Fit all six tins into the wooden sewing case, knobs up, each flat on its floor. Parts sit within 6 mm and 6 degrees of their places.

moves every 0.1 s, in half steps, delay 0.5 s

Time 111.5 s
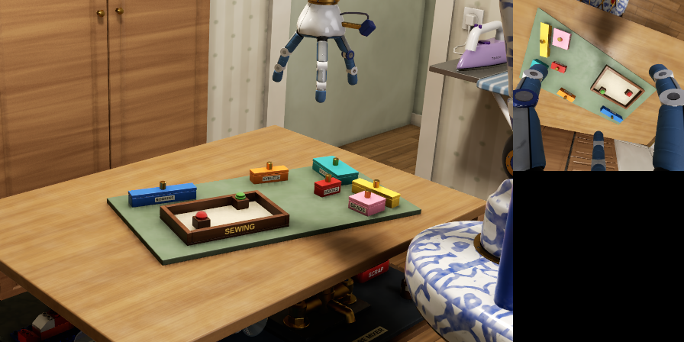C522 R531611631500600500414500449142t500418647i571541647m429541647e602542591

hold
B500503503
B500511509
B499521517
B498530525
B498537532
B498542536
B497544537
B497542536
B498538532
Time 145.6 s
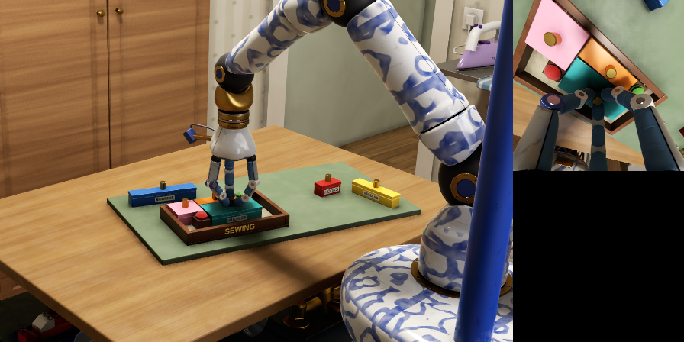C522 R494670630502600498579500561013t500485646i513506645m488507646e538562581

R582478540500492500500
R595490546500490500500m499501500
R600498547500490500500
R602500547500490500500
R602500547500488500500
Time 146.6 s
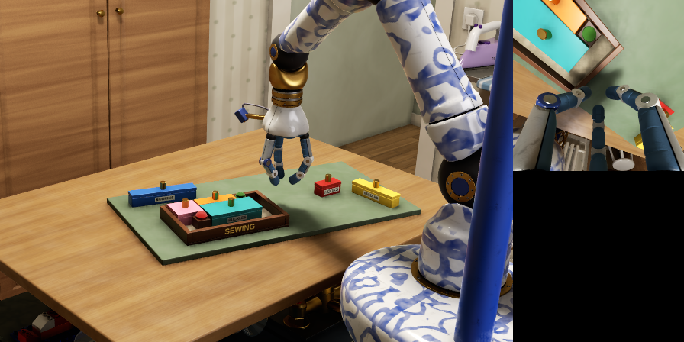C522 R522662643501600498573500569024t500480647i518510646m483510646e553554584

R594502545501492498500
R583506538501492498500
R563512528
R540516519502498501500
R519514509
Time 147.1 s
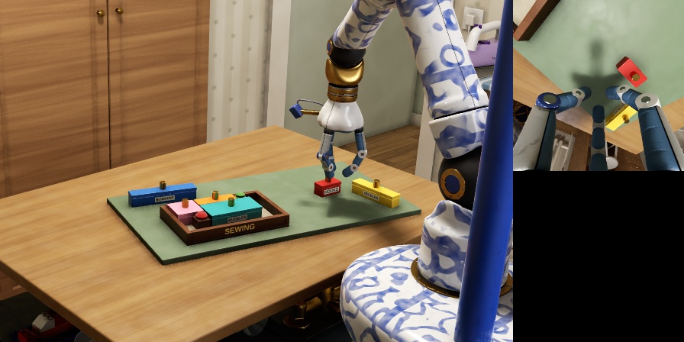C522 R550662655500600499565501576025t500480647i518510646m482510646e563553590

hold
hold
R499510502
R499520502t500503500i498499500m502499500
R500522500t500504499i496498499m503498499
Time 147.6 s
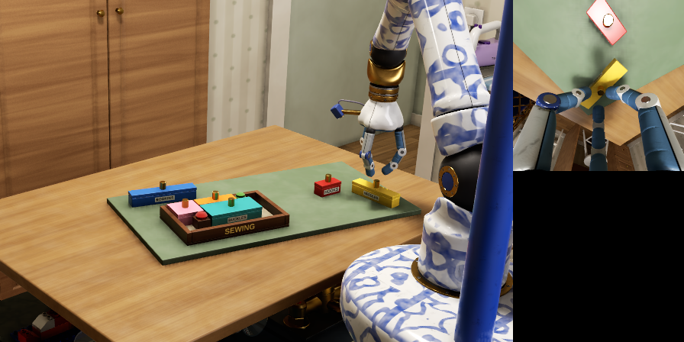C522 R569665664500600500561500580025t500480647i518510646m482510646e570555598

R500520500t500510496i489494495m511494495
R500514500t500504500i497498500m503498500
R500510500t500503501i498499501m502499501
R500506500t500498501i503501502m497501502
R500504500t500509495i488493493m512493493
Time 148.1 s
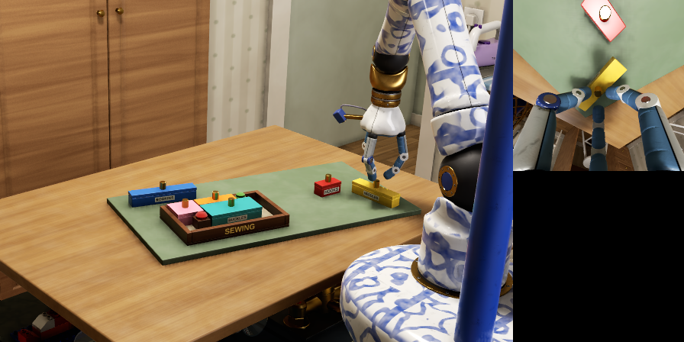C522 R570668665500600500561500580024t500480647i518510646m483510646e570557599

Rt500521488i474485482m525485482
Rt500523486i473484479m527484479
R500490500t500519489i477487483m524487483
R500480500t500513493i483490489m518490489
R500466500i484491490m517490490
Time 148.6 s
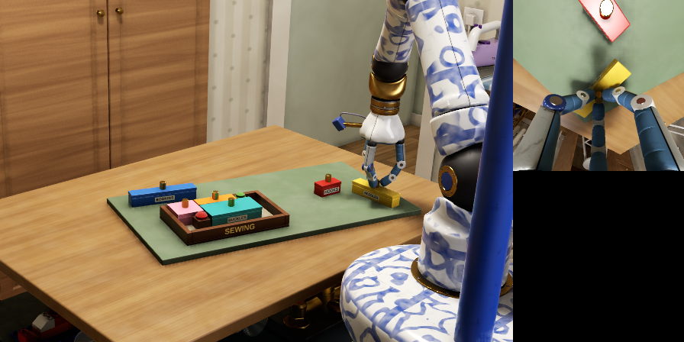C522 R570671665500600500561500580013t500486647i513507646m487507646e570558601

R500458500m517491490
R500470500t500512493i485491490m516491490
Rt500514492i483490489m518490488
Rt500515492i481489488m520489487
Rt500517490i479488486m521488485
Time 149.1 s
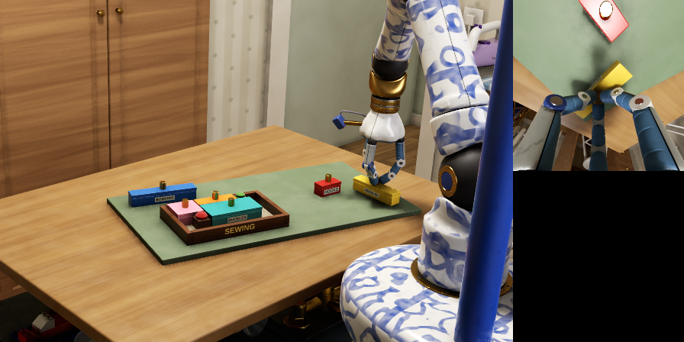C522 R570670665500600500561500580007t500489645i510505644m489506645e570557600

R498496499t500516491i480489486m521488486
R491484495m520488486
R479472490498502499500t500515491i481489487m520489487
R453470478498504499500t500515492i482490488m519489488
R427474468500506500500
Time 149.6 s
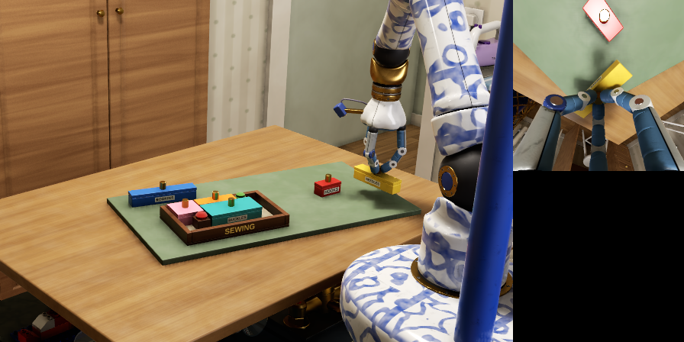C522 R570664665500600500561500580007t500489645i510506645m489506645e570555598

R412484461500508500500t500512494i485492491m516491490
R409492458500510500500t500509495i488494493m513493492
R408498457500512500500i489494494m512493493
R406500458497512500500t500509495
R406500458497510500500i489494494
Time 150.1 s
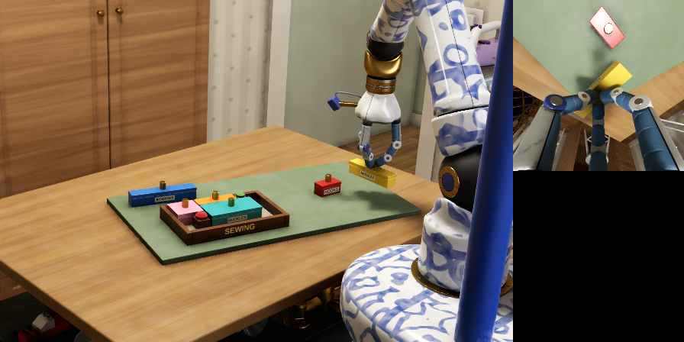C522 R565659663500600500562500579007t500489645i510505645m489506645e569553594

R408500460499510502500
R409500458500512500500m511494494
R412502458500510500500t500509496
R421508463499508502500i490494494
R436512470499506502500
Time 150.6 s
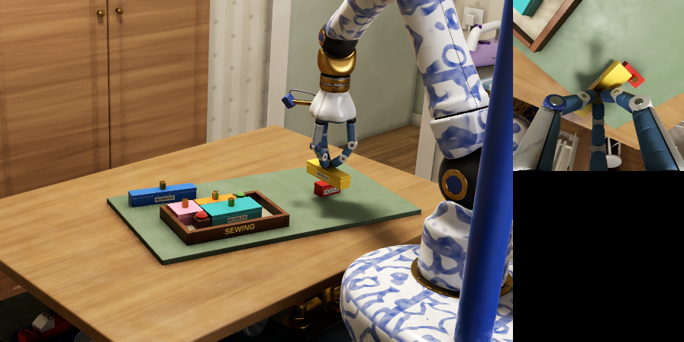C522 R540657652501600500569500572008t500488645i510506645m489506645e561551586

R458520482
R477522490
R493516496t500508496i491495495m510495495
hold
Rm509495495
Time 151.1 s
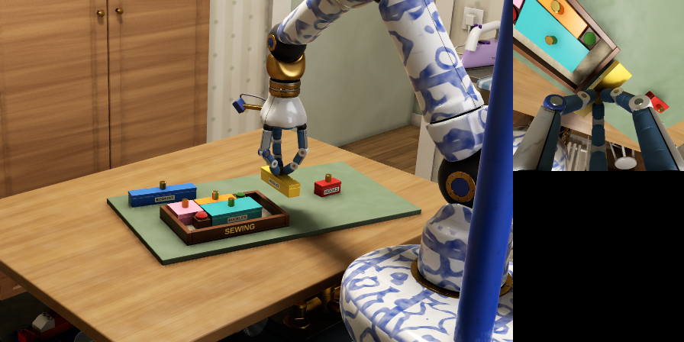C522 R516658641501600499576500566008t500488646i510506645m489506645e552553582

R500498500t500507496i492495495
hold
R500500500500502500500
R500504500i491495495
R500510500t500508496i490495495m511494494
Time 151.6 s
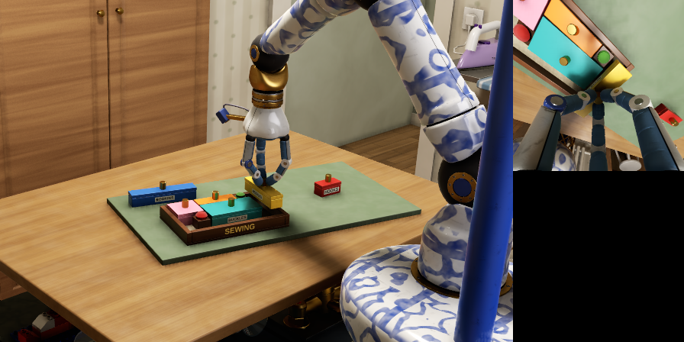C522 R509662638500600499576501565008t500488646i510506645m489506646e548556582

R500514500i490494494
R500522500
R502528501
R502526501
R501518498
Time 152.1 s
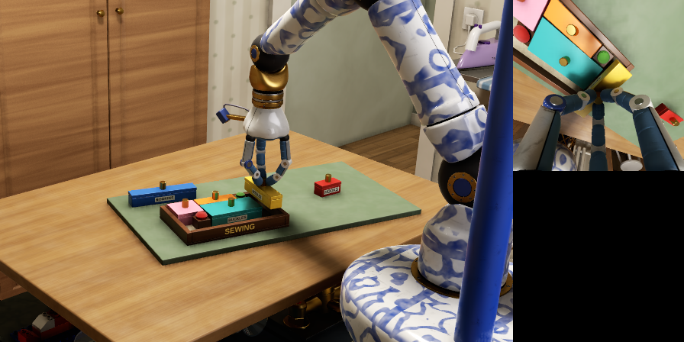C522 R509662638500600499577501564008t500488646i510506645m489506646e548556582

R501508498
hold
hold
R500502500t500504498i495497497m506497497
R500504500t500499500i499500500m501500500
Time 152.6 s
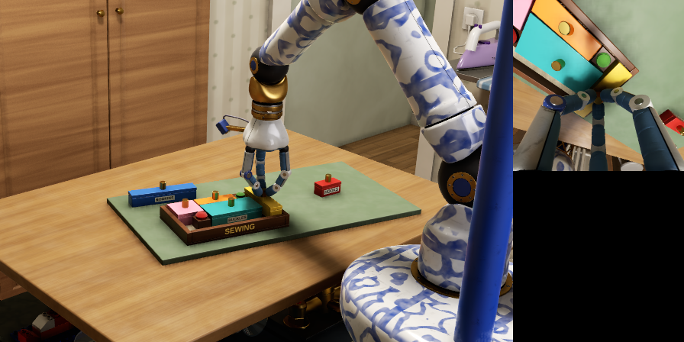C522 R510668639500600499577501564008t500488646i510506645m489506645e546558584

Ri501500500m499500500
Rt500499500i501501500m498501500
Rt500498500i502501500m498501500
Rt500497500i502502500m498502500
Rt500495500i505503500m496503500
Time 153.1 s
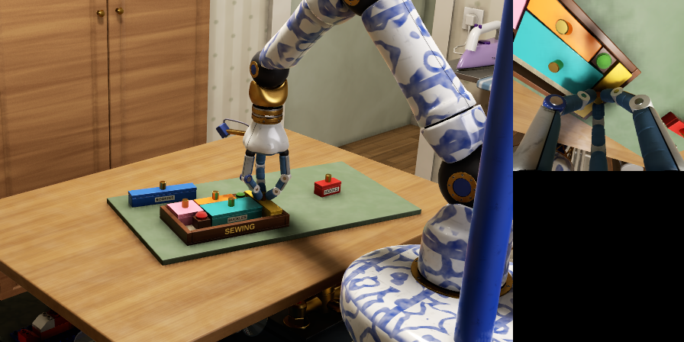C522 R510670638500600499577501564009t500488646i511506645m489506646e545558584

Rt500495500
R503486503500496500500i504502501m497502501
R508468507502492501500t500498501m498501501
R524454521502480501500i501501501
R542450540500464500500
R558462556500452500500
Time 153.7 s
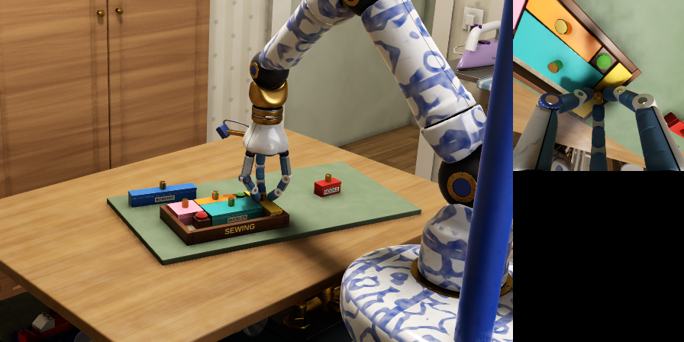C522 R510670638500600499577501564018t500483646i515508645m485509646e545559584

R565476562500448500500
R568490562500444500500
R567496561500442500500
R570500563502444501500
R570504563502446501500
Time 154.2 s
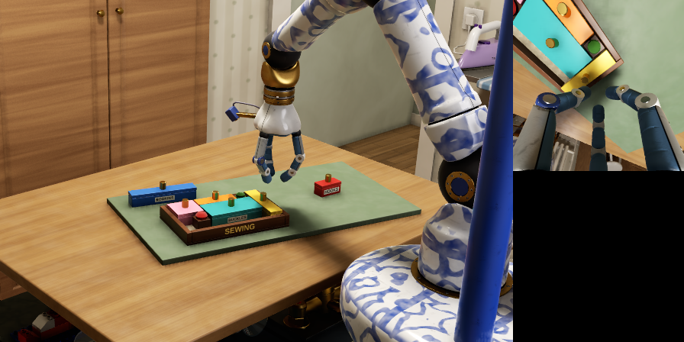C522 R516660645500600499562501578024t500480647i517510647m483510647e551555584

R562514557501454498500
R553524546501464498500
R533528529502476501500
R517528514502488501500
R506520505501494498500
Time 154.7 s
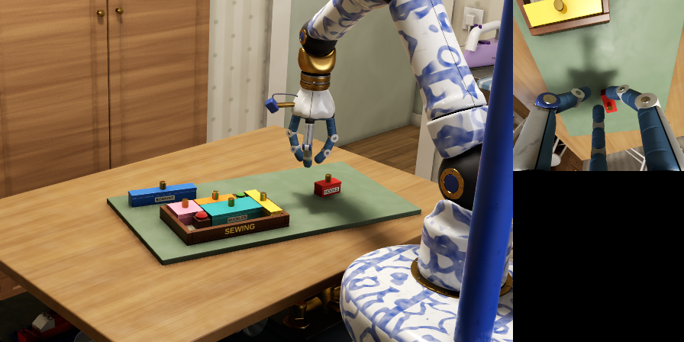C522 R535658661500600499515501599024t500480647i517510647m483510647e560556594

hold
hold
hold
hold
R497510500
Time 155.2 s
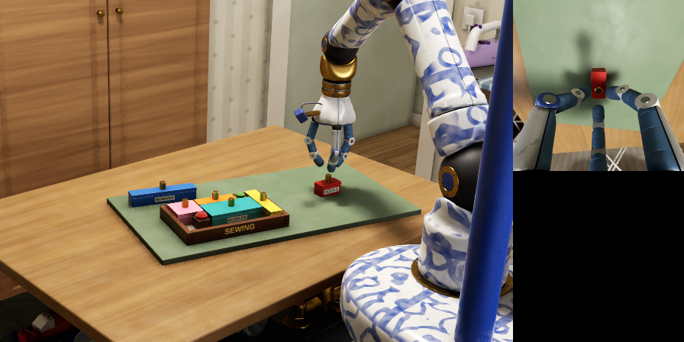C522 R545665670500600500490500599024t500480647i517510647m483510647e565561603

R497520500t500503500i498499500m502499500
R499524502t500505498i495497498m505497498
R500520500t500503500i498499500m502499500
R500514500t500505500i496498500m504498500
R500510500
R500506500t500504500i496498500m504498500
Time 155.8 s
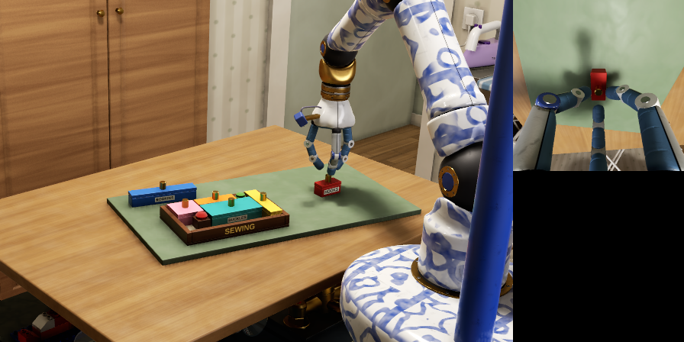C522 R545667670500600500489500599024t500480647i517510647m483510647e564561603

Rt500505498i493496497m507496497
R501502498t500511494i486492492m514491492
R501500498m513492492
R500492500t500509495i489494493m511493493
R500480500t500508496i489494494
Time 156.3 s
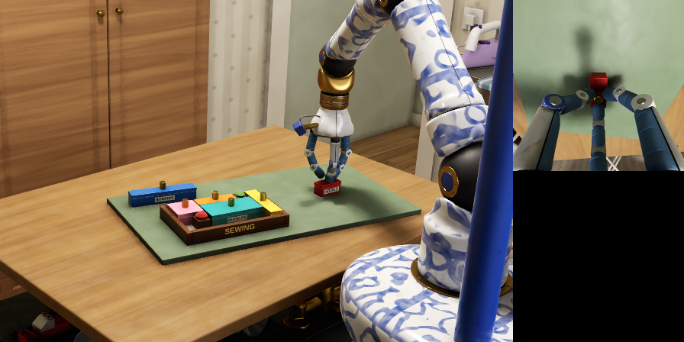C522 R545671670500600500489500599013t500486647i513508646m487508647e563563605

R500466500t500509495i489493493m512493493
R500458500t500510495i488493493
R500470500m513493492
hold
hold
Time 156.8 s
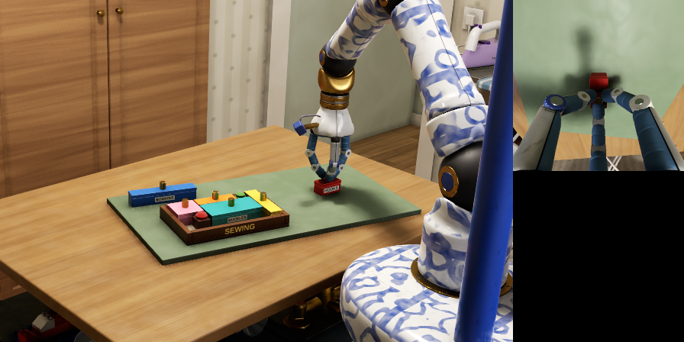C522 R545670670500600500489500599008t500488646i510506645m490506646e564563605

hold
R492484493500498500500
R480468483500492500500
R458468463500480500500
R440476447500470500500
